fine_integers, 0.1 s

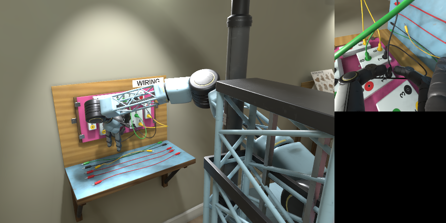R -300 830 927, 51 68 -53, -52 -25 -82, 16, tips 0 -21 158, 30 123 159, 0 19 160, -30 125 157. Base. Camera -418 -308 1342, 28 91 -29, 95 -30 -1
-30014,82981,92712,-19166,9449,-2198,1590,0,-2053,15782,3034,12274,15879,0,1867,15975,-3034,12463,15710,0,0,0

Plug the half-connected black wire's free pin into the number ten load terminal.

-29768,82532,92553,-19173,9466,-2212,1615,0,-2100,15837,3034,12595,15562,0,1854,15983,-3034,12455,15722,2,0,4
